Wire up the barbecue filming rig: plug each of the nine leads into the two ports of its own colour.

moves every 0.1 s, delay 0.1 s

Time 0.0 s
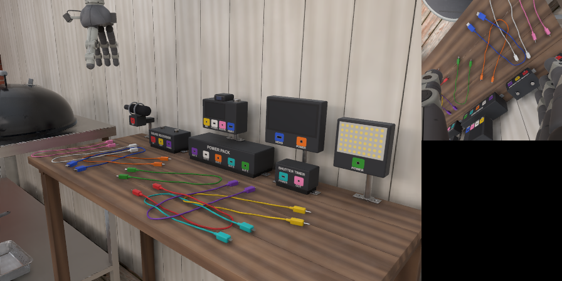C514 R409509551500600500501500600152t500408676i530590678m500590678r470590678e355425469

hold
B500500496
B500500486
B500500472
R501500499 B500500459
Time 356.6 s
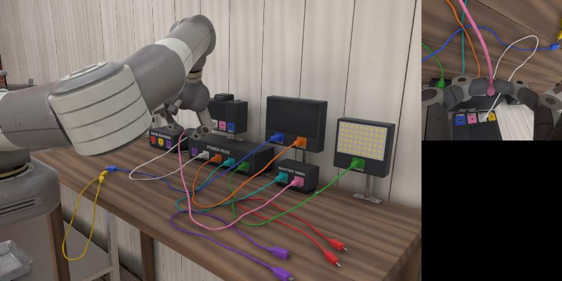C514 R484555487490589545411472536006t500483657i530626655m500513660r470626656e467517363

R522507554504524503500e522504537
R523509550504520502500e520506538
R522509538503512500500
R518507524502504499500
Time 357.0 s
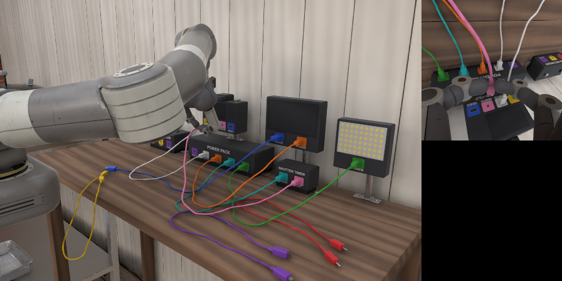C514 R494557510502586551431464563006t500483657i530626655m500513660r470626656e477518380

R510503511
hold
hold
hold
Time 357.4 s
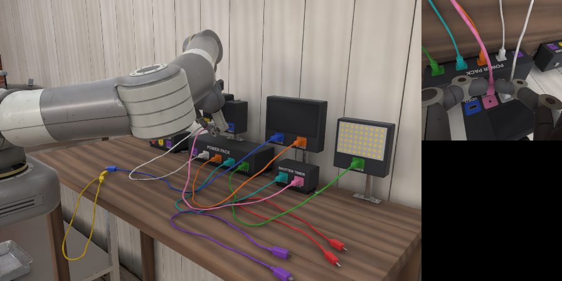C514 R499559517504585552433464565006t500483657i530626655m500513660r470626656e480519385

hold
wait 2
R501500500
hold
hold
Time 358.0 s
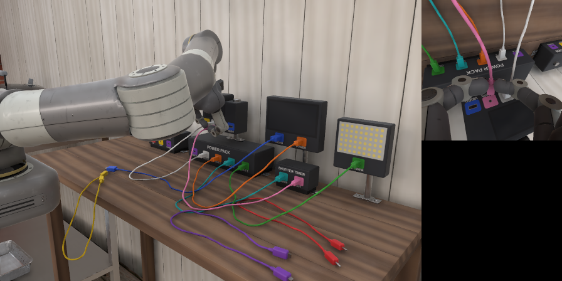C514 R499559517505585552433464565006t500483657i530626655m500513660r470626656e480519385

hold
R504500505498500498500
R508500510496499496500
R508500510
R506500507499500499500
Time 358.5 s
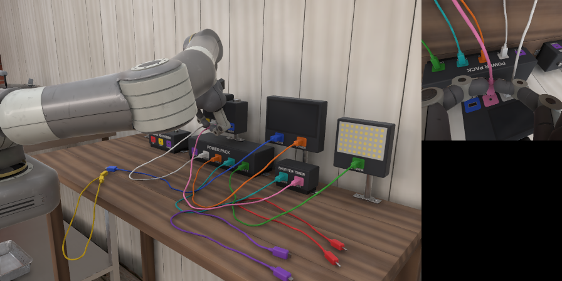C514 R501559519507587550432468565006t500483657i530626655m500513660r470626656e480516389

R505500505e502501506
R505500505e502503505
R505500506e502503505
R505499505
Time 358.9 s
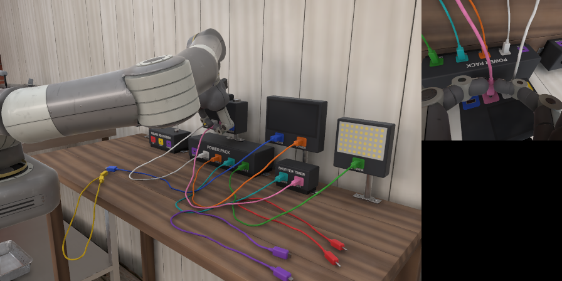C514 R503559522507587549431469566006t500483657i530626655m500513660r470626656e481515392

R506500506
R506501506500499500500
R507502507
R508502508
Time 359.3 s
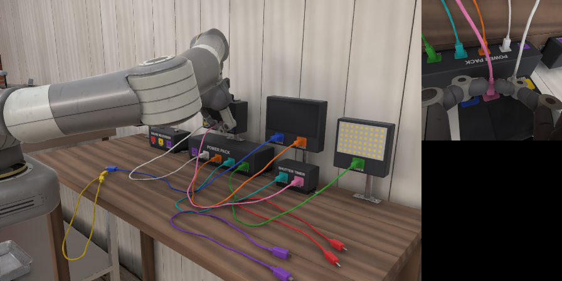C514 R505559523507587549431469565006t500483657i530626655m500513660r470626656e482516394

hold
hold
R504501502
R502500501
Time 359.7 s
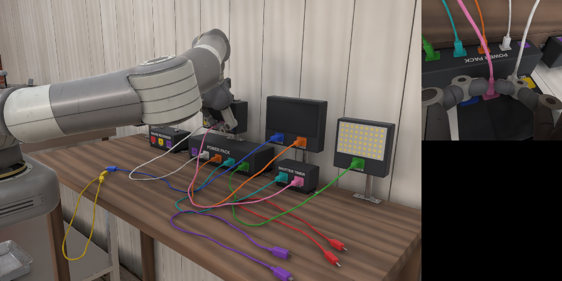C514 R506559524506587549431469565006t500483657i530626655m500513660r470626656e482516395

R502500500
hold
hold
R501500501t500506497m500489495
R499500499t500501500m500499500
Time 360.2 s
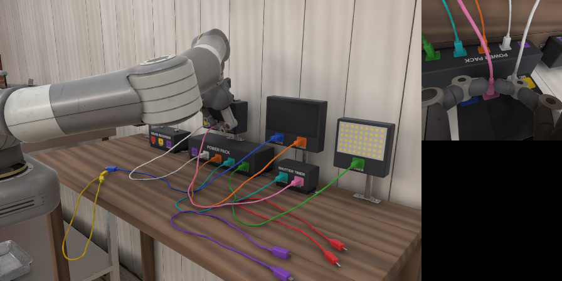C514 R506559524507587549431469565006t500483657i530626655m500513660r470626656e482515395

R496498495t500499500m500501500
R491494490500501500500t500497500m500502500
R479486483500507500500t500497499m500502499e493491483
R469480479499515500500t500498500m500503500e491486481
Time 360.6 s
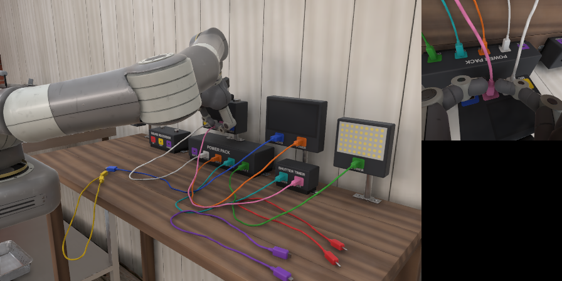C514 R504558522507587549431469565009t500482657i530626655m500514660r470626656e481514392

R467487484498523499500i500499501m500503500r500499501e494486491
R470498492498529499500e496480505
R472504496498532500500e497472516
R471504496498533500500i500499501e497468526
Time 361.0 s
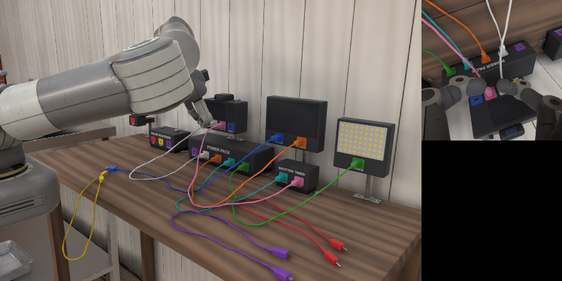C514 R492552515521587544451470582014t500480657i530626655m500517660r470626656e478507388

R472504497497534500500e497466536
R473505499497535501500e496467545
R474505501498536501500e494470551
R476505503498536501500e493475554
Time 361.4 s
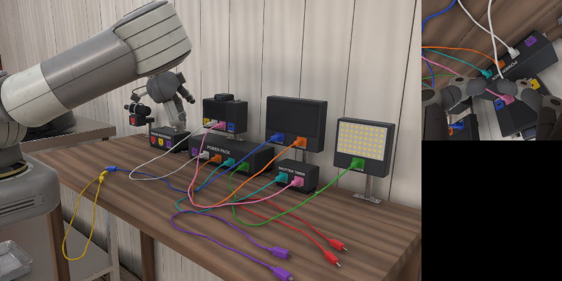C514 R479555514541589522505473596015t500480657i530625656m500518660r470625657e477493403

R478504505498536501500e492481554
R479505505498536502500e492488552
R479505505498536502500e492494548
R480504505498536502500e493500544
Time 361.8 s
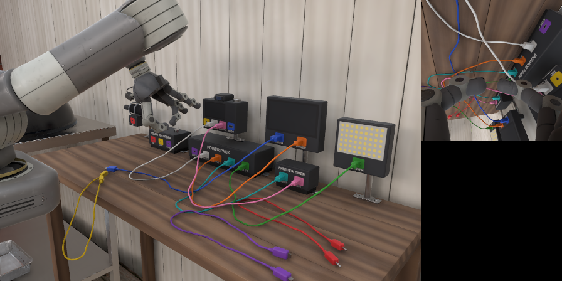C514 R469557515544590495557476579015t500480657i530625657m500518660r470625657e474485426

R480505505499535502500e495505538
R480506505499535502500e497509533
R480506505499535503500e499513528
R479506505500535503500e501517522
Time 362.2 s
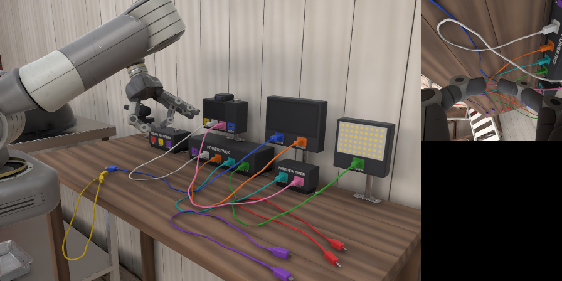C514 R459559516532591472591480537015t500480657i530625657m500518660r470625657e472487444

R479507504500536502500e505523517
R480509504500536502500e507525512
R480511505501535502500
R480513505502535502500e511529502
